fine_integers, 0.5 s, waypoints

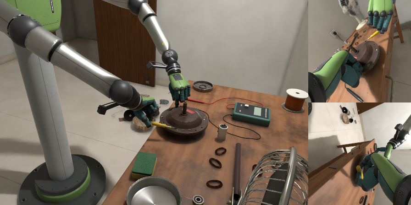R 689 -8 785, 50 21 -84, -48 87 -7, 3, tips 17 33 106, 18 58 108, 6 46 62, -11 43 55, -22 42 50. L 694 178 779, 19 -15 -97, -75 62 -24, 0, tips 21 -44 80, 17 -49 125, 6 -44 75, -10 -40 66, -22 -38 60. Camera 1103 -648 1318, -47 73 -50, 84 54 1
68937,-816,78491,-6631,24853,1011,344,1735,3345,10642,1823,5824,10810,620,4555,6230,-1051,4320,5535,-2202,4168,5045,69398,17811,77850,-12831,27304,-3261,0,2128,-4396,8025,1695,-4932,12476,617,-4388,7483,-1016,-4024,6595,-2230,-3848,5964

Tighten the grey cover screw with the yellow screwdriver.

68990,-807,77918,-6634,24854,1012,0,1798,3993,10347,1933,5055,10403,623,4558,6221,-1030,4308,5542,-2159,4164,5037,69232,17834,77491,-12812,27349,-3193,0,2156,-4459,8087,1695,-4531,12377,616,-4393,7480,-1018,-4025,6587,-2227,-3848,5955
